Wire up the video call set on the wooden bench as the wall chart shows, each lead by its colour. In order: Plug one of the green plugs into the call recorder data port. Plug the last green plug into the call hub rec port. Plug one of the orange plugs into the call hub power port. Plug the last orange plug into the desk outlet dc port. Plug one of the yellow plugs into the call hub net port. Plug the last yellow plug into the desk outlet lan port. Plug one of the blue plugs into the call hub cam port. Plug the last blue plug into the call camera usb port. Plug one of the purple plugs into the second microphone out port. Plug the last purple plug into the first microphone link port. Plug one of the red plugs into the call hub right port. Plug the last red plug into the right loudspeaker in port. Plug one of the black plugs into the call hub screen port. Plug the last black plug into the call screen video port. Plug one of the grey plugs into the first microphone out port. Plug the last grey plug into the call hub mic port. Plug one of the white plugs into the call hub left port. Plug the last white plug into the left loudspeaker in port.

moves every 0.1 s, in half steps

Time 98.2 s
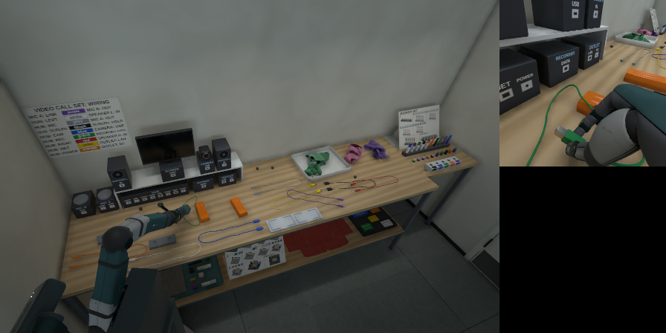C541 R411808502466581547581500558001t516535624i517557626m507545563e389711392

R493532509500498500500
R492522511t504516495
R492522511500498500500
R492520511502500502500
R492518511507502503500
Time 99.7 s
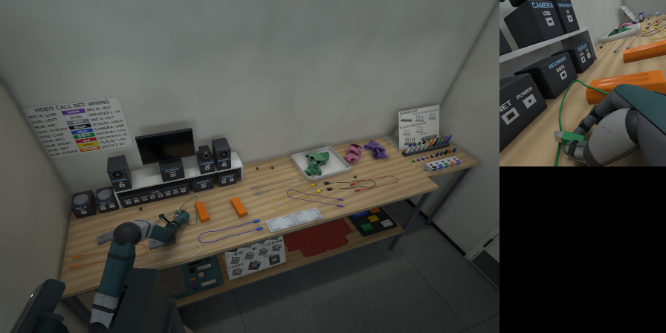C541 R407816509461549578589500545001t518535624i517557625m507545563e390722404

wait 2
Rt500512496i501489496
Rt499509497i500492497
Rt499507498i500494498
Rt499506499i500495499m500500501
Rt499505499i500496499m500500502
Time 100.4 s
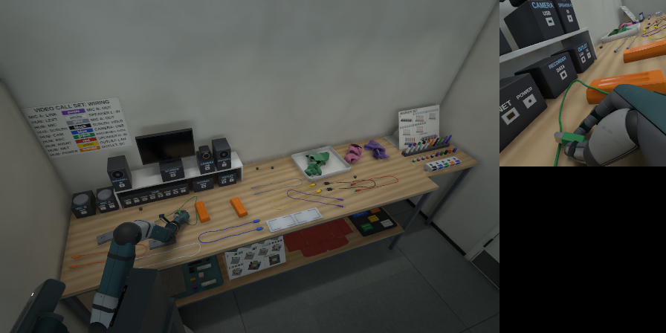C541 R407816509461549578589500545002t517534625i516558626m507545563e390722404

Rt499505499m500499503
Rt499504499i500497499m500499504
hold
Rt500506498i501496499m500500503
Rt500510497i501491497
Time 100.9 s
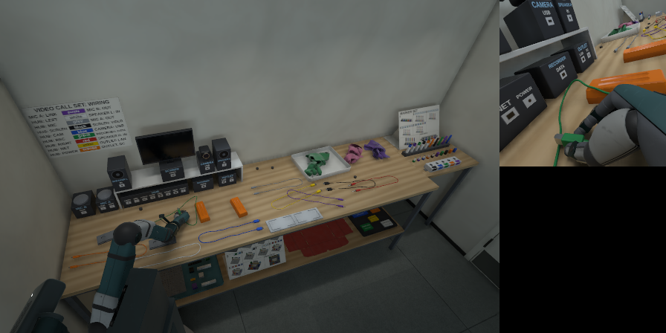C541 R407817509461549578589500545002t517534625i516558626m507544568e390722404

Rt501515495i503485495m500500499
Rt501516494i503484494m500500497
R500498500i503484494
R500480500t500516494m500500497
R500460500
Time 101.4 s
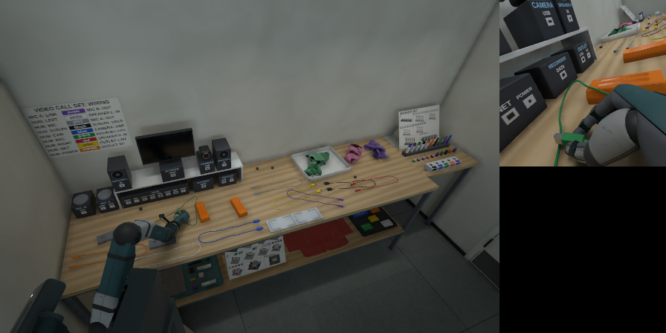C541 R407815509461549578590500545001t517535624i517557626m507544565e390721404

R500452500m500501498
R500458500
R498474500
hold
hold
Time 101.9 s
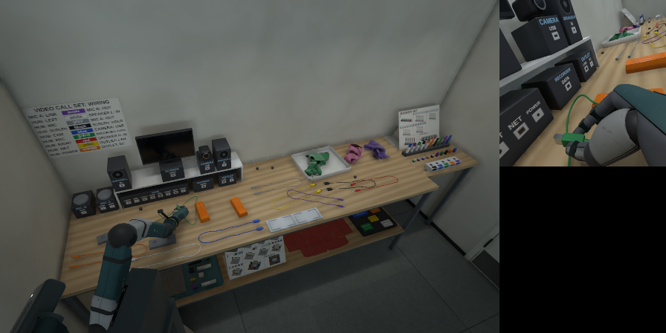C541 R407807509461549578589500545001t516535624i517557626m507545563e388717399

R500500500
R502494500
R505472503
R509444509
R516420512500502500500
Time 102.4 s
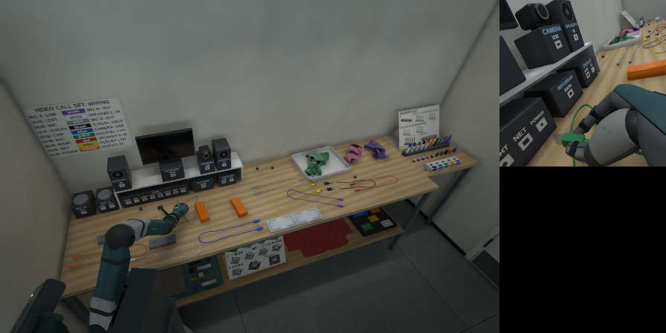C541 R408801510461549578590500544001t516535624i517557626m507545563e388714396

R523410517500504502500
R539414528500506502500
R552432539500506500500
R563456545500508500500
R568478546500508500500
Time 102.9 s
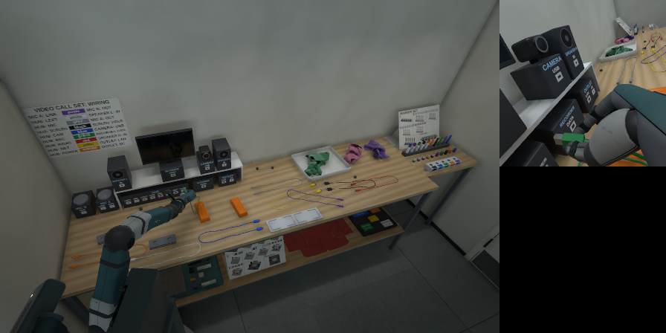C541 R419782518465548580592501540001t516535624i517557626m507545563e389712392

R568498548500508500500
R570512550500508500500
R570532548500508500500
R569552544500508500500
R556574538500506500500t502516495i502483494m500500499
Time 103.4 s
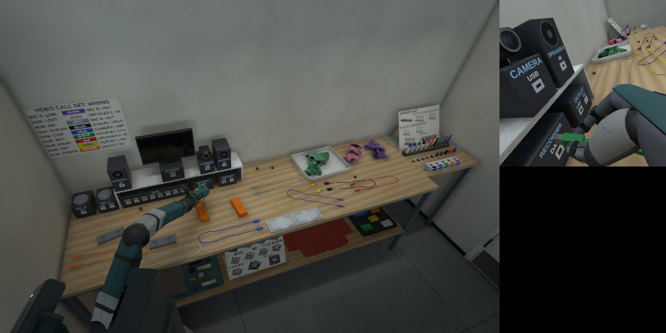C541 R437787532470549582594502534001t516535624i517557626m507545563e397724404

R541586532500504500500
R527590534
R517584542
R501558546502498500500
R492532544
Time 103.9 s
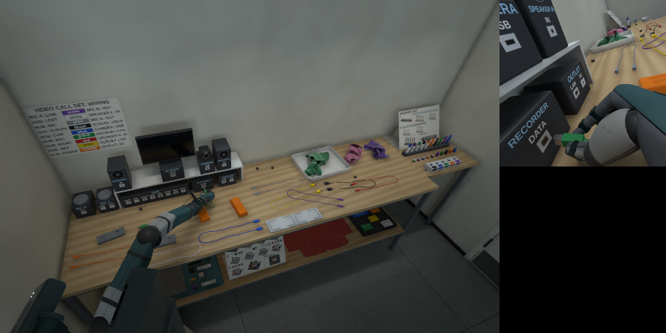C541 R442808544470549582594502533001t516535624i517557626m507545562e402743416

R492512526502498500500
hold
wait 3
R500500500
hold
hold
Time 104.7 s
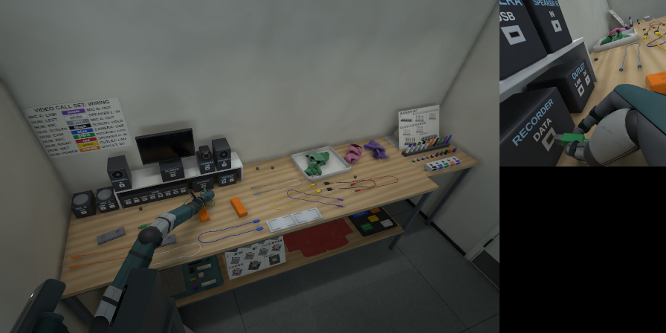C541 R441809546470549582594502534001t516535624i517557626m507545562e402747418

R504486487496502503500
R511464468490504503500
R508444448485504508500
R500436433478506513500
R481438426471506521500
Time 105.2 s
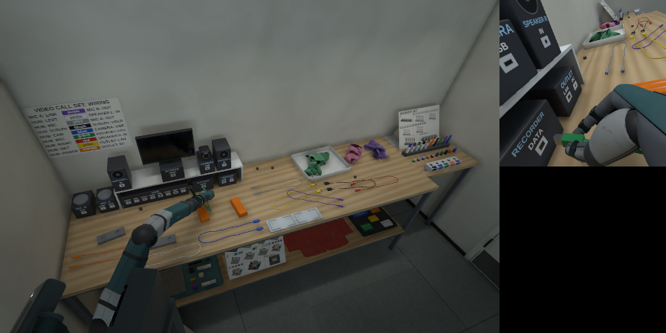C541 R442798534469556577595513529001t516535624i517557626m507545562e401734410

R460444423464508528500
R446452425460508530500
R440454426458508531500
R438456426458510529500
R439458428458510529500
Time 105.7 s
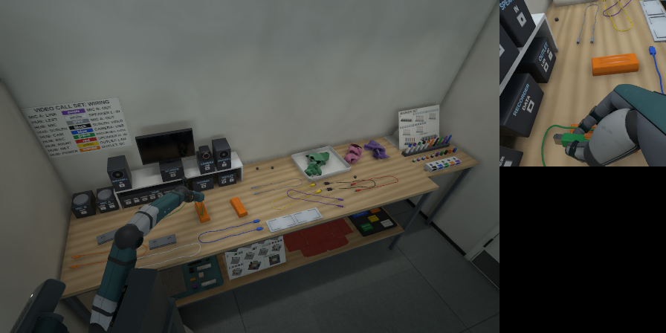C541 R428786513458570558589545511001t516535624i517557626m507545562e395717398

R439458428458510527500
R437456429455510525500
R439458428455510523500
R439458428455512521500
R441460434456510517500
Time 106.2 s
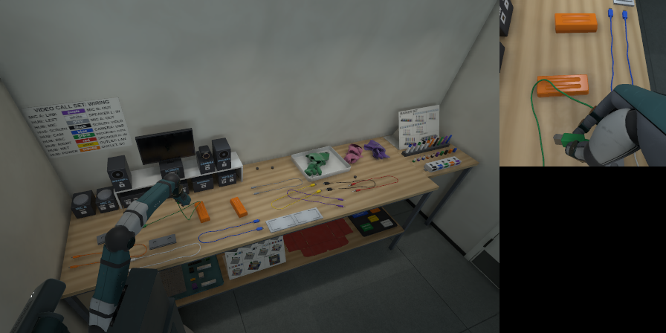C541 R412775493448578535577560480001t516535624i517557626m507545562e390712393

R449464441460508514500
R466478461471506508500
R483492484486502504500
hold
hold
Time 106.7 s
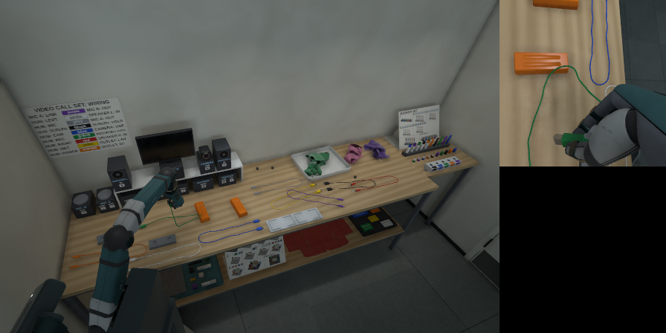C541 R406772486445580524573560468001t516535624i517557626m507545562e388712393

hold
hold
hold
B500500503
B500500514
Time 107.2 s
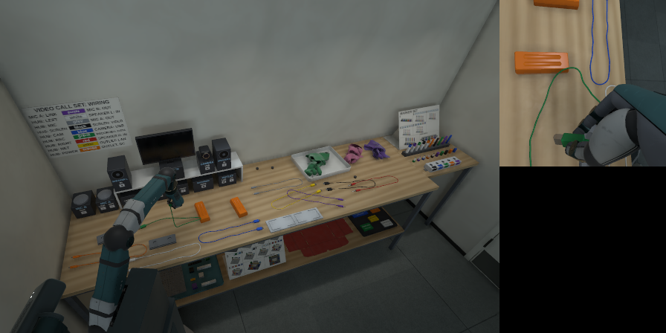C541 R406772486445580524573560469001t516535624i517557626m507545562e388712394

B500500531
R498500500 B500500547
R496500501 B500500559
B500500567
B500500570
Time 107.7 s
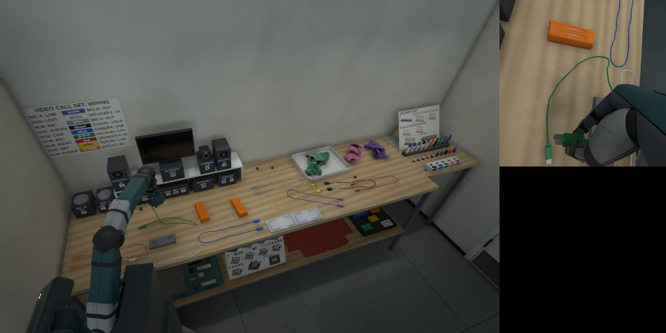C541 R380772487441580514578560482001t516535624i517557626m507545562e379712393

B500500568
B500500562
B500500551
B500500536
R502498500 B500500519
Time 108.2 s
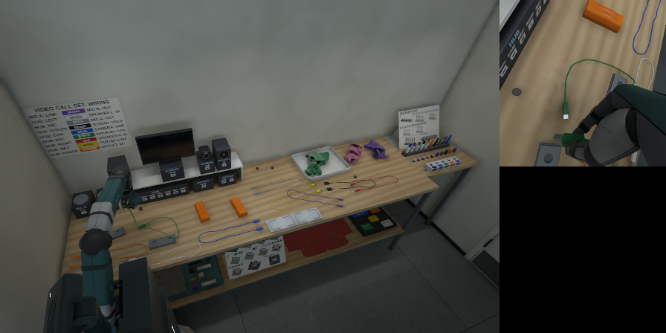C541 R351772482440580501580560498001t516535624i517557626m507545562e370712390

B497500505
R504500499 B490500499
B480500498
R504500501 B470500499
B461500499
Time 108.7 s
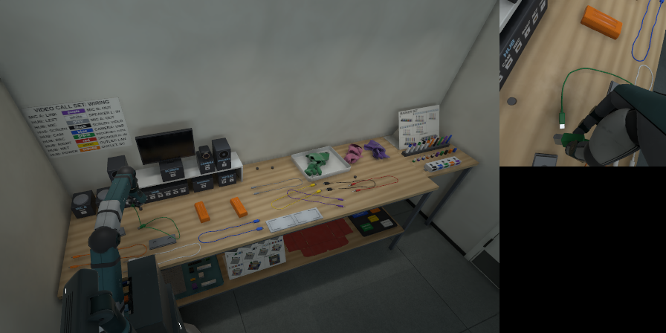C541 R359772485440580501580560499001t516535624i517557626m507545562e377712392

B453500499
B446500499
B440500500
B435500500
B432500499
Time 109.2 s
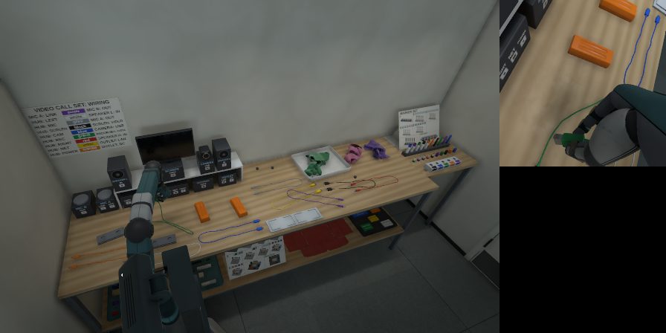C541 R389772496440580501580560499001t516535624i517557626m507545562e404712402

B429500499
B430500499
B431500500
B435500500
B439500500
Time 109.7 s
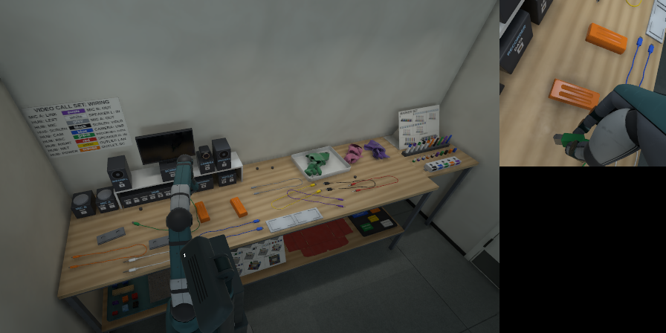C541 R423772508440580501580560499001t516535624i517557626m507545562e438712415

B445500499
B452500499
B460500500
B469500500
B479500500
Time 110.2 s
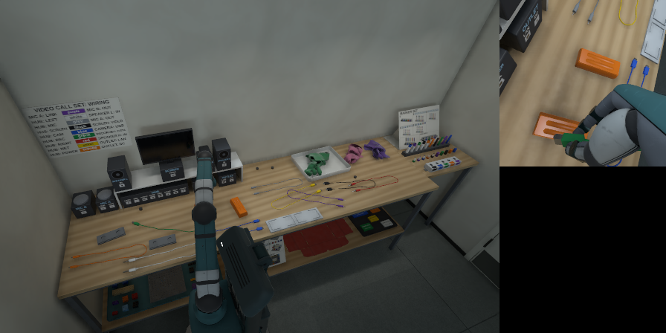C541 R443772516440580501580560498001t516535624i517557626m507545562e461712423

B490500500
hold
hold
hold
hold
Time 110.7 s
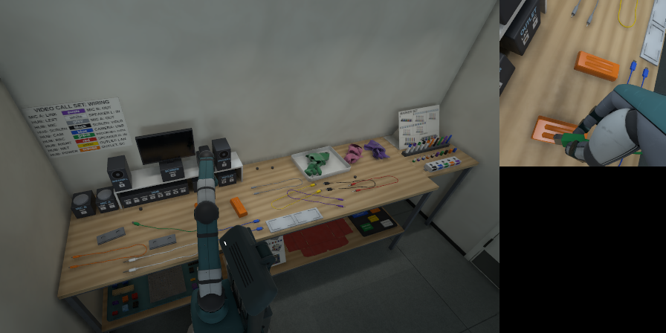C541 R445772516440580501580560499001t516535624i517557626m507545562e463712424

hold
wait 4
R498500498 B499500500
hold
R496500499 B498500500
R494500499 B497500500
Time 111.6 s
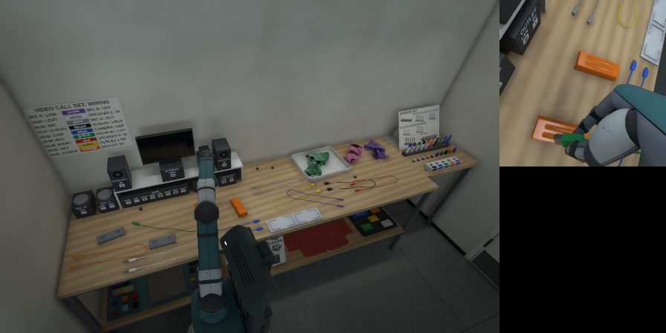C541 R445772516440580501580560499001t516535624i517557626m507545562e464712424

R493500497 B496500500
R493500497 B496500500
R491498497 B496500499
R489500496 B495500499
R489500496t503516495i502482493 B494500500
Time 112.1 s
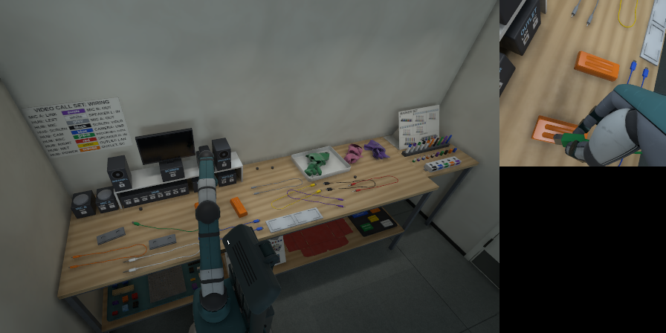C541 R445772516440580501580560498001t516535624i517557626m507545562e465712424

R489500496 B493500500
R487500496 B493500500
R485500494 B492500500
R485500494 B492500500
R483500494 B491500500
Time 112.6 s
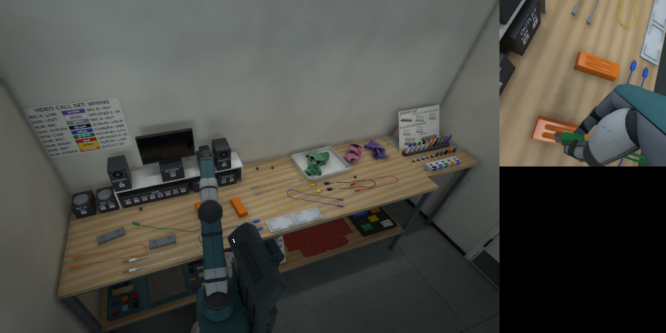C541 R445772516440580501580560498001t518535625i516557626m507545562e468711424

R483500493t500516495i503483493 B491500500
R481500493 B490500500
R481498493 B490500500
R479498493 B489500500
R478500491 B488500499
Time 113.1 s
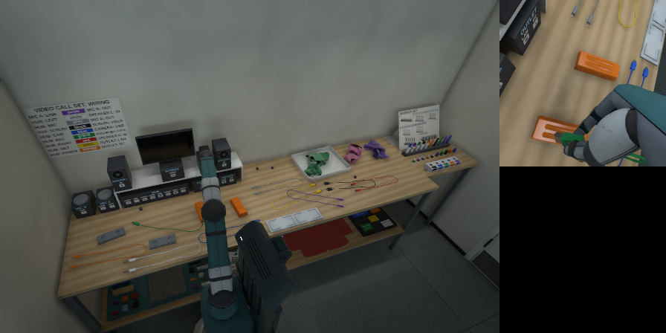C541 R445772516440580501580560498001t518534625i516556626m507545562e471711425

R478500491 B488500499
R478500491 B487500500
R474500492t499516494 B487500500
R474500492 B487500500
R474500490 B486500500
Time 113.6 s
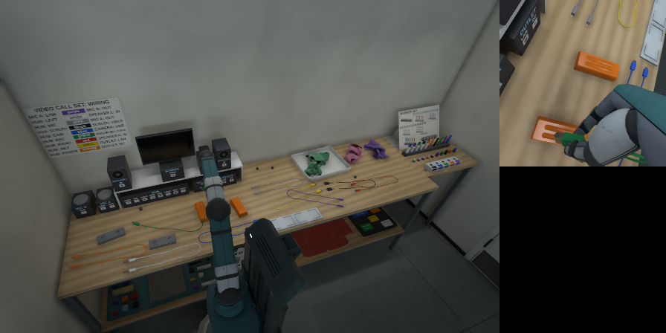C541 R445772516440580501580560498001t517534625i516557626m507545562e475710426

R472498490 B485500500
R474500490 B485500500
R472500490 B485500499
R470500490 B485500499
R470500490 B484500500
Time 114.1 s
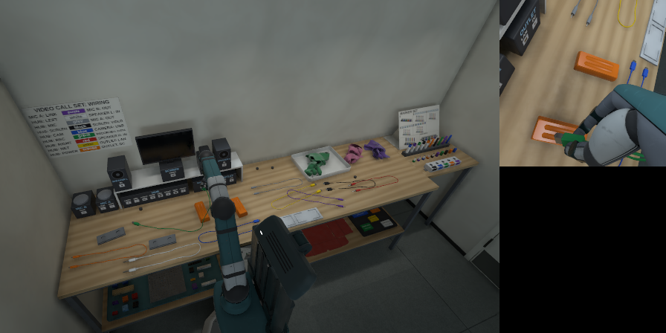C541 R445772516440580501580560498001t517534624i516556626m507545562e480710428

R470500488 B484500500
R470498488 B484500500
R468498489500498500500 B483500500
R468500489 B483500500
R468500489 B483500499
